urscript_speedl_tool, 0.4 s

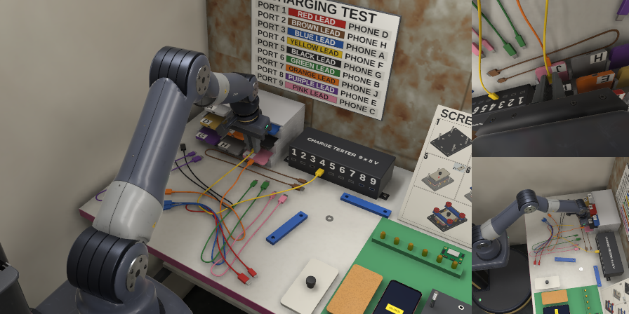R 33 907 1190, 14 97 19, -83 1 55, 11. Base. Camera 980, -1 62 78, 100 2 0

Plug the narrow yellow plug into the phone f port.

speedl(in_tool([0.014, 0.002, -0.003, 0.00, 0.00, 0.00]), a=5)
rq_move(255)
set_base([0.000, 0.000, 0.000])
